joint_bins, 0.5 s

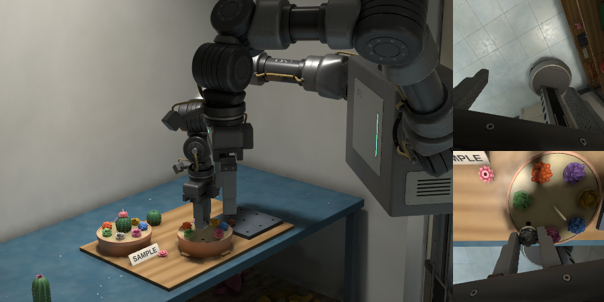R joints 94 38 -115 109 -68 -3 15, 481 -279 109, 0 0 -100, -59 -81 0, 26. L joints -30 143 38 97 -78 43 132, 487 400 451, 0 0 -100, 0 -100 0, 110. Torso joints 846. Camera 601 1545 897, -10 -95 -31, -99 11 -2

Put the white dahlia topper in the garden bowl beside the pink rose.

116 126 126 119 135 120 121 54 128 128 128 128 128 128 128 255 128
